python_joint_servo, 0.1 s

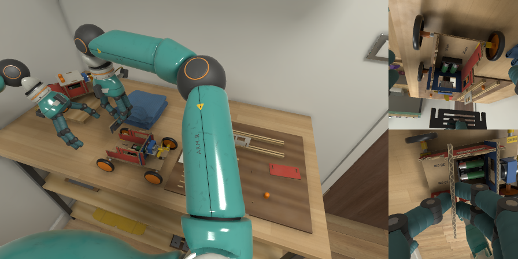R joints 146 32 -94 70 -59 92 -4, 521 38 189, -3 -6 -100, -36 -93 6, 0, tips 0 -8 144, 12 7 146, -12 7 146. L joints 114 82 -75 101 -51 69 36, 513 156 139, -4 -57 -82, 100 -7 0, 120, tips 0 69 145, 12 -68 146, -12 -68 146. Torso joints 356. Base. Camera 40 -194 621, 71 -1 -71, 2 -100 3
right.servo_j([2.551, 0.567, -1.643, 1.217, -1.029, 1.612, -0.069])
right.gripper.move(0.000)
right.move_thumb(0.000, -0.008, 0.144)
right.move_index(0.012, 0.007, 0.146)
right.move_middle(-0.012, 0.007, 0.146)
left.servo_j([1.993, 1.436, -1.305, 1.765, -0.889, 1.205, 0.634])
left.gripper.move(0.120)
left.move_thumb(0.000, 0.069, 0.145)
left.move_index(0.012, -0.068, 0.146)
left.move_middle(-0.012, -0.068, 0.146)
torso.move(0.356)
base.move(0.000, 0.000, 0.000)

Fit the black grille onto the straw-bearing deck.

right.servo_j([2.503, 0.453, -1.634, 1.153, -1.073, 1.568, -0.145])
right.move_thumb(0.000, 0.006, 0.137)
right.move_index(0.012, -0.005, 0.141)
right.move_middle(-0.012, -0.005, 0.140)
left.servo_j([1.993, 1.435, -1.304, 1.765, -0.889, 1.205, 0.635])
left.gripper.move(0.119)
